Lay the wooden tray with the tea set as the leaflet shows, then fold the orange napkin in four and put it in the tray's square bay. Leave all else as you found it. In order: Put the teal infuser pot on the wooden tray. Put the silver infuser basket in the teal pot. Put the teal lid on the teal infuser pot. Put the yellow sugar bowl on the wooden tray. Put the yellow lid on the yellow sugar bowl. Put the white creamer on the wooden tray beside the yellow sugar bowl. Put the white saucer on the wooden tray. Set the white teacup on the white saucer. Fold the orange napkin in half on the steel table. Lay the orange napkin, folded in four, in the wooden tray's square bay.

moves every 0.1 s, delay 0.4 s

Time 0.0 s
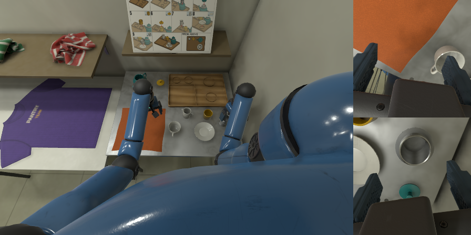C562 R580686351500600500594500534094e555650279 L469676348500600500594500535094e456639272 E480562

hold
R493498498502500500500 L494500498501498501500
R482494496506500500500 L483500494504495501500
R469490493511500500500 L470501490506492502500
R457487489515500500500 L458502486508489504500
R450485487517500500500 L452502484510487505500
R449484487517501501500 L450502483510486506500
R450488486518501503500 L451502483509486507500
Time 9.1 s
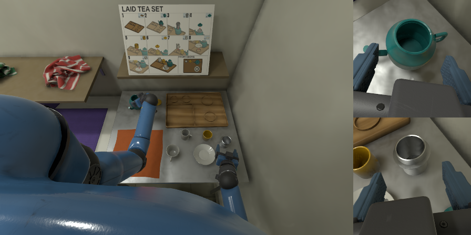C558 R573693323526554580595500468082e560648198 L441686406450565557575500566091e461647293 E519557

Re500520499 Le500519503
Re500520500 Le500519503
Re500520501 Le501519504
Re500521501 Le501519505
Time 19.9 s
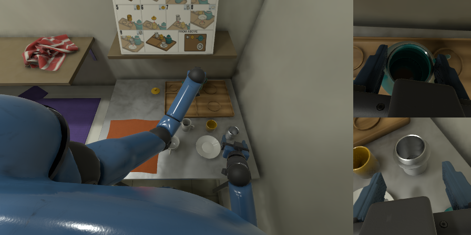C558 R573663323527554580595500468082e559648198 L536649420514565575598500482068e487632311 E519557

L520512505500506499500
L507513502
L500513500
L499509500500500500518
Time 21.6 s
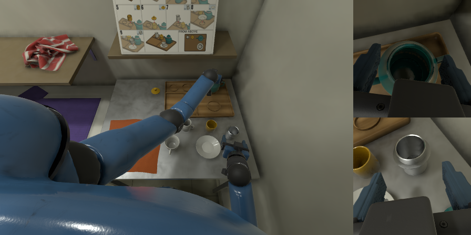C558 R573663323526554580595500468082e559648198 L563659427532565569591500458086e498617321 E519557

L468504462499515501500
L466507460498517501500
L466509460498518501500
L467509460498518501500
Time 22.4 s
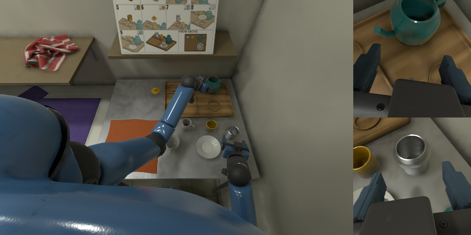C558 R573663323526554580595500469082e560648198 L545657404549568554574500433086e479639304 E519557

L490503488499505501500
L497501496
hold
hold
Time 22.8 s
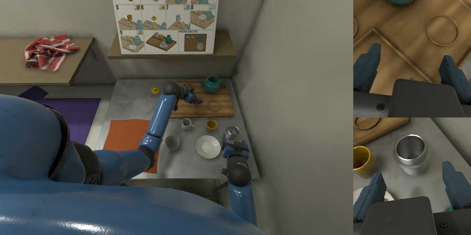C558 R573663323526554580595500469082e560648198 L531661388559570541556500417086e469646294 E519557

L500500500
hold
L500501500
L499501501
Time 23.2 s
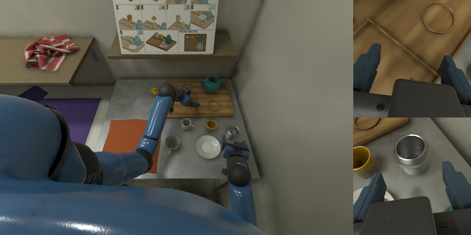C558 R573663323526554580595500468082e559648198 L528661385560570537553500415086e467647292 E519557

hold
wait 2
R504500511
R508502523
R510504530
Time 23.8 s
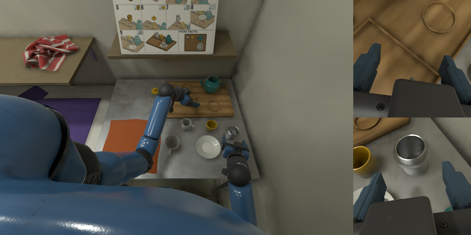C558 R573663323526554580595500468082e559648198 L528662385560571537553500415086e467647292 E519557

R510506531
R508507526
R506507517
R503504508
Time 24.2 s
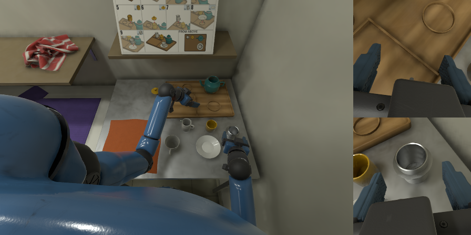C558 R575664330527554580595500468082e559649203 L528662385560570537553500415086e467647292 E519557

hold
hold
R500500500500500500460
R500500500500500500460
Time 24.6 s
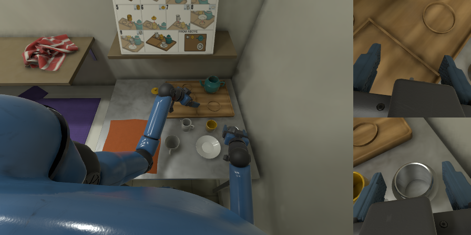C558 R578667339526554580595500468082e558652214 L528662385560571537553500415086e467647292 E519557

R500500500500500500460
hold
R500500499500500500464
hold
hold
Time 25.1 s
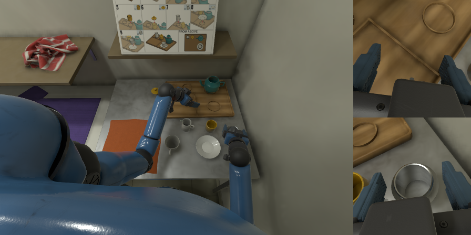C558 R579667340526554580595500469082e558652215 L528662385560571537553500415086e467647292 E519557

hold
R500499500
R500494500
R500487500
R500480500
R499477500
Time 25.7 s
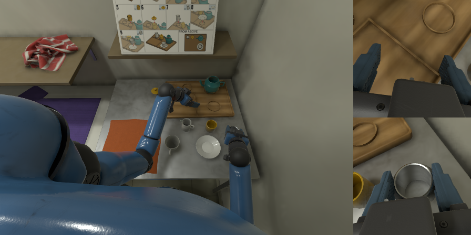C558 R579667340526554580595500469055e558652215 L528662385560571537553500415086e467647292 E519557

R499485500
R500495500
hold
hold
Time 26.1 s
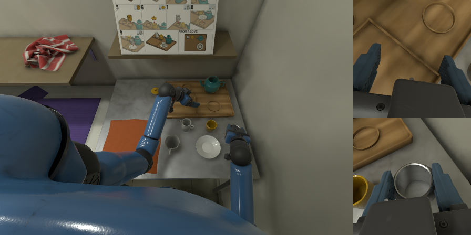C558 R579662340526554580595500469055e558652216 L528662385560571537553500415086e467647292 E519557

R497496511500499500500
R494492524500497500500
R491489538500494500500
R489487547500493500500
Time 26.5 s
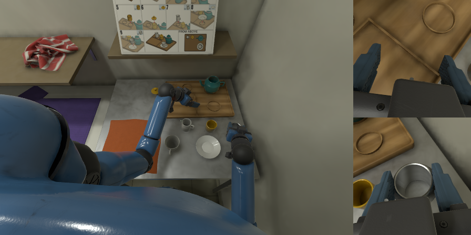C558 R579659340526554580595500469055e558652217 L528662385560571537553500415086e467647292 E519557

R488485551500492500500
R488484551500492500500
R488484550500492500500
R488484550500492500500
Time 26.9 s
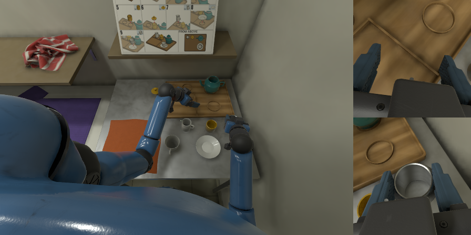C558 R576655352522554581597500474055e559653227 L528662385560571537553500415086e467647292 E519557

R488484550500492500500
R488485550501493500500
R489486550501493500500
R490488549500494500500
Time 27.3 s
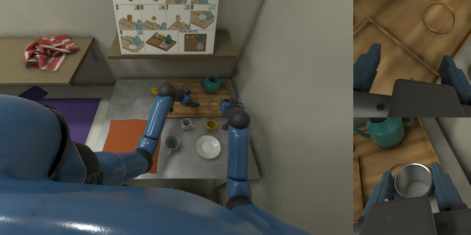C558 R571648375512554583599500486055e560650250 L528662385560571537553500415086e467647292 E519557

R492490548500495500500
R493493547500496500500
R495496545500497500500
R497499543500498500500
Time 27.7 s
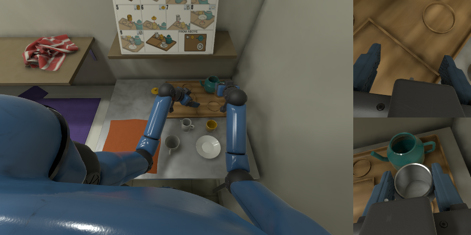C558 R566642397503554584600500497055e561641271 L528662385560571537553500415086e467647292 E519557

R498504534
R499508524
R500506512
hold
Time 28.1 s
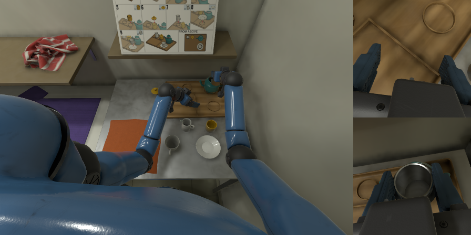C558 R563640418498554584600500502055e561628289 L528662385560571537553500415086e467647292 E519557

hold
hold
hold
hold
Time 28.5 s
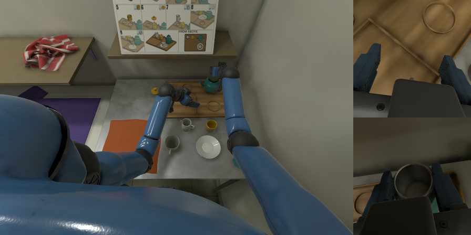C558 R562642427498554584600500503055e561618298 L528662385560571537553500415086e467647292 E519557

R500504500
R500508501
R500510501
R500512500
R500518500
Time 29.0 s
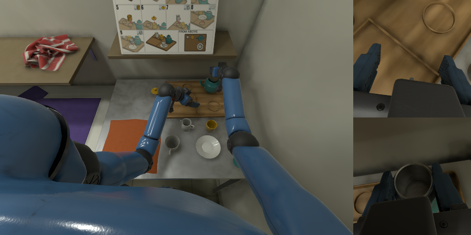C558 R562642427498554584600500503055e561618298 L528662385560571537553500415086e467647292 E519557

R500522500
R500521500
R500517500500500500522
R500509500
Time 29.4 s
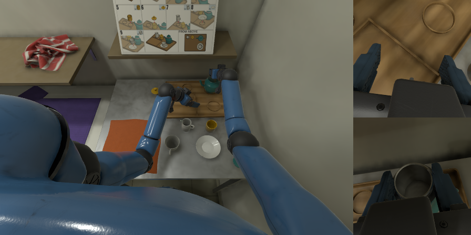C558 R562646427498554584600500503055e561618298 L528662385560570537553500415086e467647292 E519557

R500503500
hold
hold
hold
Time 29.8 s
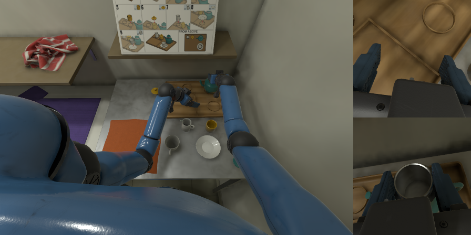C558 R562655427498554584600500503055e561618298 L528662385560571537553500415086e467647292 E519557

hold
hold
hold
R500491493
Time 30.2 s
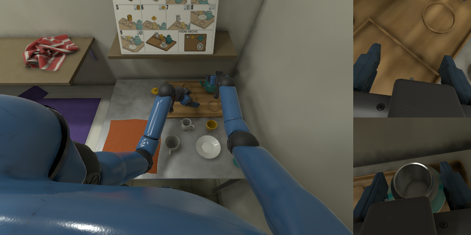C558 R562656427498554584600500503077e561618298 L528662385560571537553500415086e467647292 E519557

R500483484501498500500
R500485471503493502500
R499491459504489504500
R499496451505487504500
R499500448505487504500
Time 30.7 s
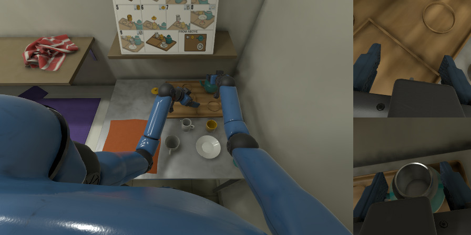C558 R562654425498554584600500503077e561620297 L528662385560571537553500415086e467647292 E519557

R499503447504491503500
R500505447503495502497 L500500500
R502507448501500501500
R503508448499504501500
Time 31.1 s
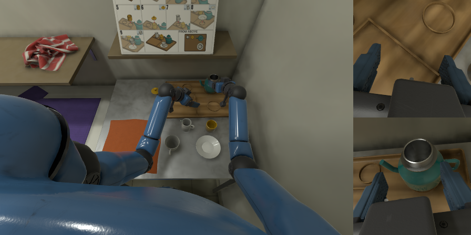C558 R562650407481548586598504519077e564635281 L528662385560571537553500415086e467647292 E519557

R505509447498507500500
R506510448498510500500
R507512448497513500500
R507512448496515499497
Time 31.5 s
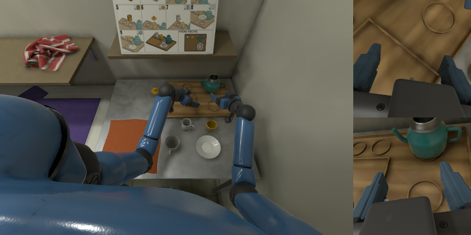C558 R562652384477545586597506523076e564646260 L528662385560571537553500415086e467647292 E519557

R507512448496516499500
R508513447496517499500
R508513447495517499500
R507512447495517500500
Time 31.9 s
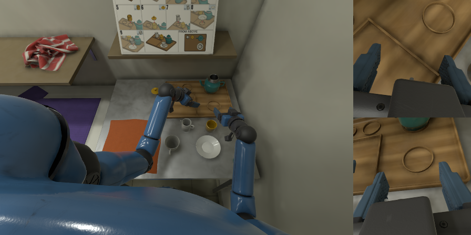C558 R565657361491549587600506507071e560652237 L528662385560571537553500415086e467647292 E519557

R507513446495517500500
R507513446495516500496
R507513446495516500500
R507513446495517500495
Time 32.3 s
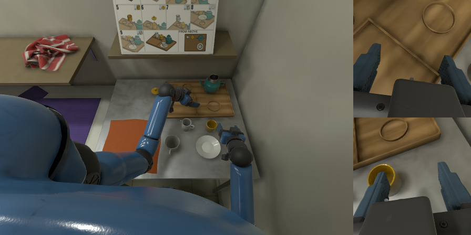C558 R568662338513555583598505482071e558652215 L528662385560570537553500415086e467647292 E519557

R507512446495517500500
R507512448496516500500
R506510457497513501500
R504507469497509501500
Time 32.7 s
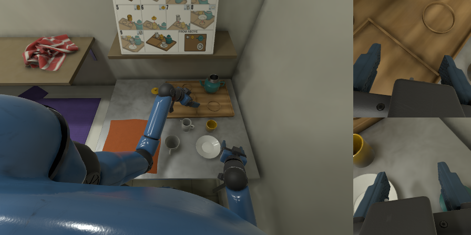C558 R571667314532561573591503458071e562647195 L528662385560570537553500415086e467647292 E519557

R502505483498505500500
hold
hold
hold
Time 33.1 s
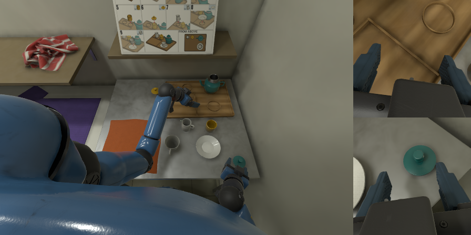C558 R574671293545565562580501440066e574640183 L528662385560570537553500415086e467647292 E519557

R506501509500500500489
R513503518500500500479
R517506522
R517508523
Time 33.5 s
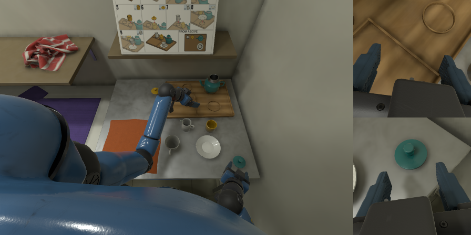C558 R574672291547565559578500438066e578639182 L528662385560571537553500415086e467647292 E519557

R514509518
R509509512
R505506506
hold
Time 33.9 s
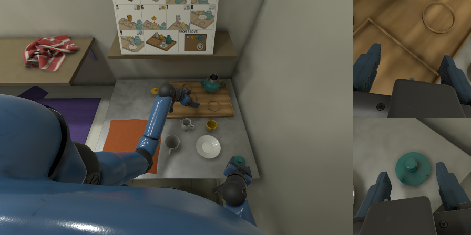C558 R580674298547565559578500438060e568641184 L528662385560571537553500415086e467647292 E519557

hold
R499499499500500500461
hold
hold
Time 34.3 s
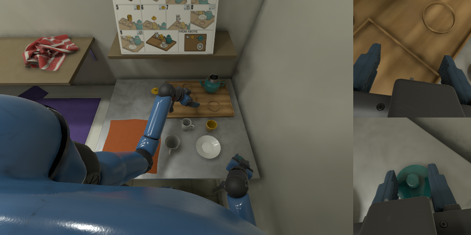C558 R583677303547565559578500438045e561644188 L528662385560571537553500415086e467647292 E519557

hold
hold
hold
R500499500
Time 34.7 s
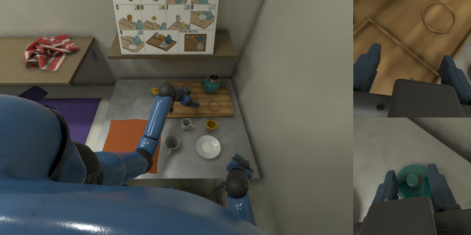C558 R583677303547565559578500438042e562644188 L528662385560571537553500415086e467647292 E519557

R500492500
R500483500
R500479500
R500481500
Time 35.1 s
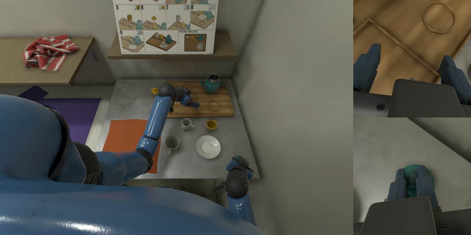C558 R583677303547565559578500438016e562644188 L528662385560571537553500415086e467647292 E519557

R500489500
R500496500
hold
hold
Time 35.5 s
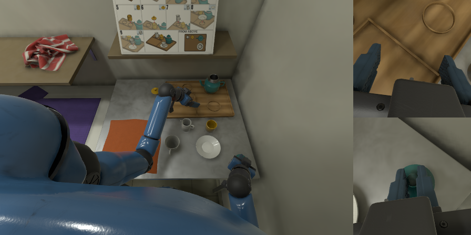C558 R583670303547565559578500438016e561644189 L528662385560571537553500415086e467647292 E519557

R497497512500498500500
R495494525500496500500
R493490539500494500500
R491489548500493500500
R490487553500492500500
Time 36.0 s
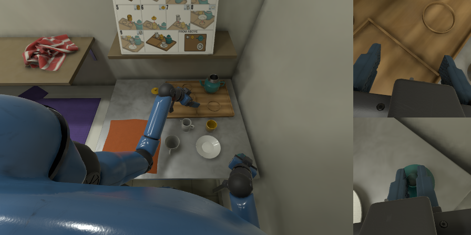C558 R583669303547565559578500438016e561644189 L528662385560571537553500415086e467647292 E519557

R489487553501491500500
R489487553501491500500
R490486552501492500500
R490486552501492500500
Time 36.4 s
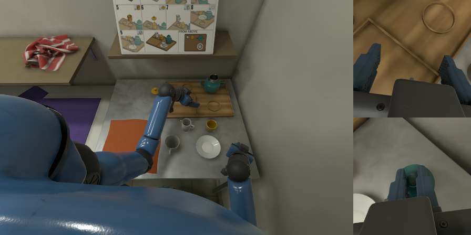C558 R580665319542565563583500444016e560650205 L528662385560571537553500415086e467647292 E519557

R489487552501491500500
R489487552501491500500
R490487552501492500500
R490487552501492500500
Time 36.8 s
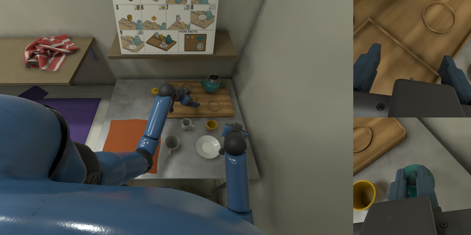C558 R576659342534565568590500455016e559653229 L528662385560571537553500415086e467647292 E519557

R490487552500491500500
R490488551500491500500
R490489551501492500500
R491491550501492500500
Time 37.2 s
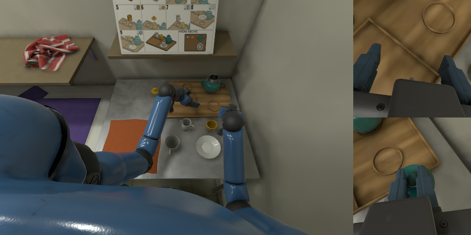C558 R571654365525564573594500467016e558650250 L528662385560571537553500415086e467647292 E519557

R491492549500491500500
R492493548500491501500
R494495547500492501500
R495498546499492500500
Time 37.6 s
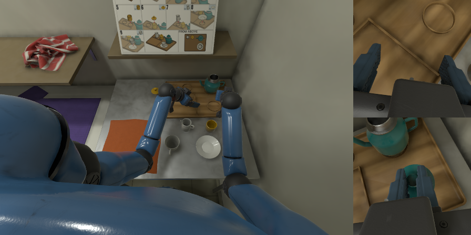C558 R567649389516563576598500479016e558642270 L528662385560571537553500415086e467647292 E519557

R495500543499493500500
R496504535499494500500
R498507525499495500500
R499505513
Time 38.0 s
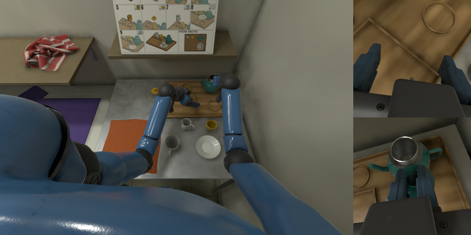C558 R564646410505564577600501492016e560629288 L528662385560571537553500415086e467647292 E519557

hold
hold
hold
R500501499
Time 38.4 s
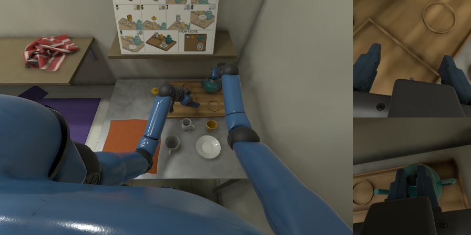C558 R562647426498565576600500502016e561613302 L528662385560571537553500415086e467647292 E519557

hold
hold
R500501499
hold
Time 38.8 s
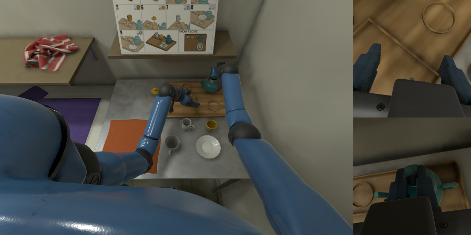C558 R562647427498565576600500502016e561612303 L528662385560571537553500415086e467647292 E519557

hold
R500499500
hold
R500501500499500500500
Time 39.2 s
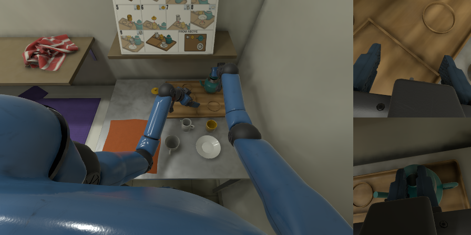C558 R562648427498565576600501502016e561612303 L528662385560571537553500415086e467647292 E519557

R500504500498500500500
R500505501497500500500
R500506501497500500500
R499504501498500500520
R499502500
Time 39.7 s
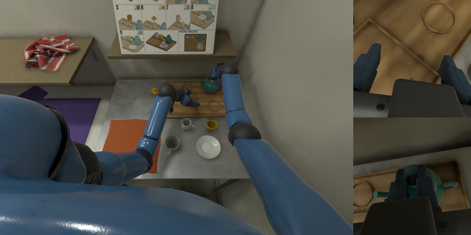C558 R562648427498566575600501502016e561612303 L528662385560571537553500415086e467647292 E519557

R500501500
hold
hold
hold
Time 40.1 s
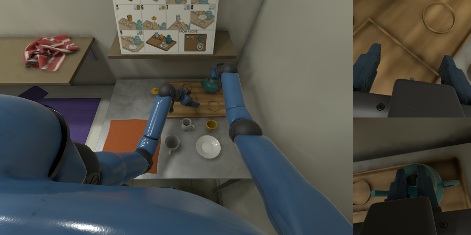C558 R562651428498569573600501502016e561608305 L528662385560571537553500415086e467647292 E519557

hold
hold
hold
hold
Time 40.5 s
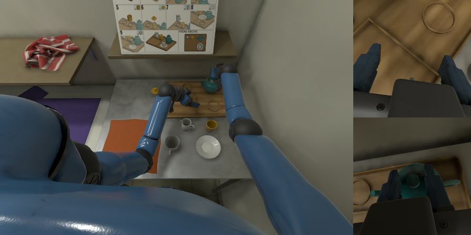C558 R562651428498569573600501502036e561608305 L528662385560571537553500415086e467647292 E519557

hold
hold
R500499500
R500498500
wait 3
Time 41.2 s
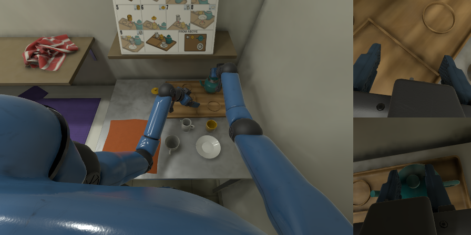C558 R562651428498569573600501502036e561608305 L528662385560571537553500415086e467647292 E519557

R500496490 L503501489
R501493479499500500500 L506502477499501502500
R502496466498502500500 L510503465499501503500
R503499457498504500500 L512504456498500503497
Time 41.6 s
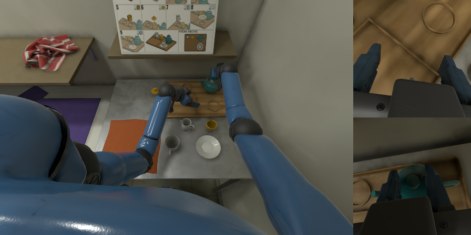C558 R562651428498569573600501502036e561608305 L528662385560571537553500415086e467647292 E519557

R503504451497505500500 L513505451498500503500
R504505450497505500500 L514505451498500503500
R504507449496505500500 L513506452498500504500
R504508448496505500500 L513506454498500504500
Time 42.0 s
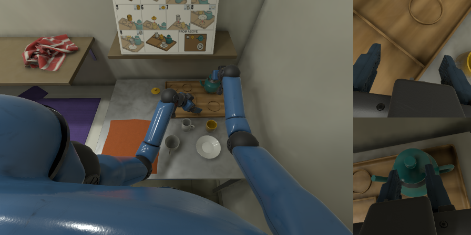C558 R563649417499570571600501500036e561618298 L531663373558573536552500415086e467649286 E519557

R504508448496506500500 L511505462498501502500
R503508447496506500500 L507503473498501501500
R503507448496506500500 L503501486
R504507448496506501500 L501500496
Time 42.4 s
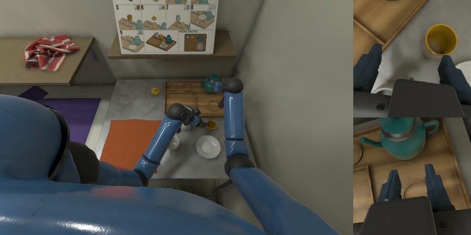C558 R565651395505573568600501493036e560634282 L537666352554577534553501415083e464652273 E519557

R504508448495505501500
R504508448495505500500
R504507448496506500500
R504507448496506501500
